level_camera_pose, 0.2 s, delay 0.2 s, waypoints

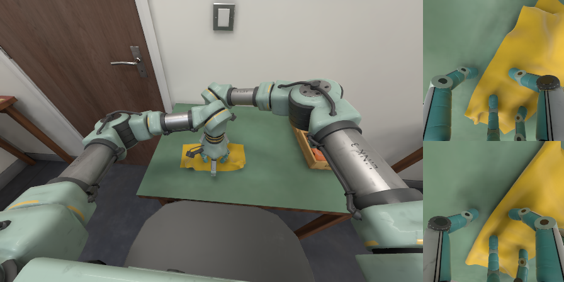R 12 506 451, 0 100 1, -3 1 -100, 58, tips 0 -37 147, 32 19 147, -32 18 146. L 9 504 339, 0 100 -1, -85 0 53, 58, tips 0 37 146, 32 -18 147, -32 -19 147. Base. Head 5 47. Camera 521, 0 74 68, 100 0 0
R503626363500600501497501400058t500500500i500500500m500500500 L502626335500600499415500553058t500500500i500500500m500500500 B500500500 E500500

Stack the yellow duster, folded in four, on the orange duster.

R503627363500600500497500400058t500500499i501500500 L502627335500600499415500553053t500495501i495502500m504502501 E503500
